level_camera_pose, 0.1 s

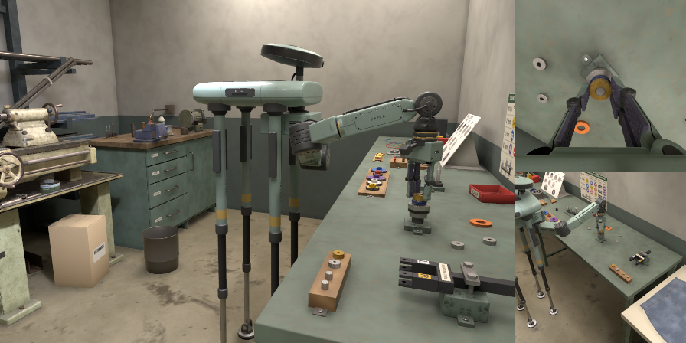R 462 273 1043, 0 100 0, -44 0 90, 34. Base. Camera 1241, 0 20 98, 100 0 0
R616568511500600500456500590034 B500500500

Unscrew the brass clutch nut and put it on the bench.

R616568511500600500416500555025
